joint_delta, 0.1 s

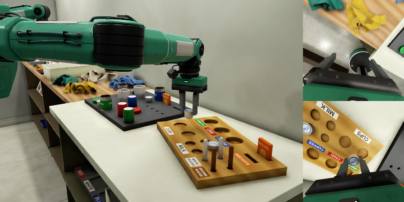R joints 78 85 -85 95 -92 83 5, 494 -602 87, 1 0 -100, -10 100 0, 34. L joints 105 58 -92 113 101 -97 56, 517 287 241, 0 0 -100, 0 -100 0, 110. Torso joints 587. Base. Camera -272 -1045 378, 75 60 -28, 62 -79 -2

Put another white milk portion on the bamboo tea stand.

R485548503481511488434497 B500500500
